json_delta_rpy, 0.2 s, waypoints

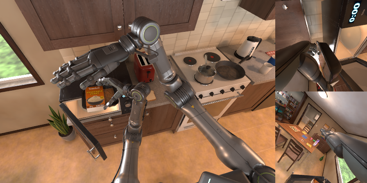R 473 260 1577, -10 43 -90, -24 87 44, 35, tips 66 124 88, 32 171 115, 5 182 121, -21 173 116, -47 145 104. L 651 265 1317, 3 87 -49, -100 0 -6, 114, tips 18 25 141, 25 -130 144, 6 -125 149, -15 -123 145, -34 -122 123. Camera 118 207 1952, 62 -16 -77, -25 -97 0

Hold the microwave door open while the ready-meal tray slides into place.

{"right": {"position": {"x": 0.3, "y": 0.3, "z": -28.9}, "thumb": {"thumb_x": 0.3, "thumb_y": 0.1, "thumb_z": 0.4}, "index": {"index_x": 0.0, "index_y": -0.2, "index_z": -0.4}, "middle": {"middle_x": 0.1, "middle_y": 0.0, "middle_z": -0.1}, "ring": {"ring_x": -0.1, "ring_y": -0.6, "ring_z": 0.4}, "little": {"little_x": -1.1, "little_y": 2.5, "little_z": -4.3}}, "left": {"position": {"x": -0.8, "y": -0.7, "z": -28.2}, "rotation": {"roll": 0.1, "pitch": 0.0, "yaw": 0.0}, "thumb": {"thumb_x": -4.2, "thumb_y": -11.3, "thumb_z": 3.1}, "index": {"index_x": -0.2, "index_y": 12.7, "index_z": 4.0}, "middle": {"middle_x": -1.0, "middle_y": 10.7, "middle_z": 0.7}, "little": {"little_x": 0.0, "little_y": 0.0, "little_z": 0.1}}}
